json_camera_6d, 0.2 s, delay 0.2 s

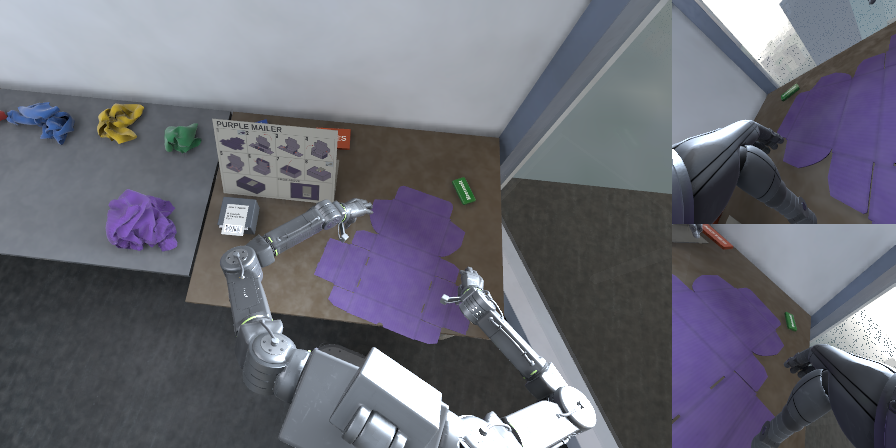R 386 196 1233, 1 39 92, 30 -88 36, 81, tips 13 -10 103, 18 89 104, 3 90 105, -11 90 102, -24 88 86. L 76 -17 1345, 9 30 95, -84 54 -9, 81, tips 13 10 103, 18 -89 104, 3 -90 105, -11 -90 102, -24 -88 86. Base. Camera 1374, -1 -35 -94
{"right": {"position": [0.386, 0.196, 1.233], "rotation": [-0.955, -0.269, 0.126, 0.296, -0.883, 0.365], "gripper": 0.081, "thumb": [0.013, -0.010, 0.103], "index": [0.018, 0.089, 0.104], "middle": [0.003, 0.090, 0.105], "ring": [-0.011, 0.090, 0.102], "little": [-0.024, 0.088, 0.086]}, "left": {"position": [0.076, -0.017, 1.345], "rotation": [0.540, 0.785, -0.302, -0.836, 0.541, -0.089], "gripper": 0.081, "thumb": [0.013, 0.010, 0.103], "index": [0.018, -0.089, 0.104], "middle": [0.003, -0.090, 0.105], "ring": [-0.011, -0.090, 0.102], "little": [-0.024, -0.088, 0.086]}, "base": [0.000, 0.000, 0.000]}

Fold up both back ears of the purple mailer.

{"right": {"position": [0.409, 0.144, 1.271], "rotation": [-0.997, 0.074, -0.022, -0.076, -0.925, 0.372], "gripper": 0.081, "thumb": [0.013, -0.010, 0.103], "index": [0.018, 0.089, 0.104], "middle": [0.003, 0.090, 0.105], "ring": [-0.011, 0.090, 0.102], "little": [-0.024, 0.088, 0.086]}, "left": {"position": [0.076, -0.017, 1.345], "rotation": [0.540, 0.785, -0.302, -0.836, 0.541, -0.089], "gripper": 0.081, "thumb": [0.013, 0.010, 0.103], "index": [0.018, -0.089, 0.104], "middle": [0.003, -0.090, 0.105], "ring": [-0.011, -0.090, 0.102], "little": [-0.024, -0.088, 0.086]}, "base": [0.000, 0.000, 0.000]}
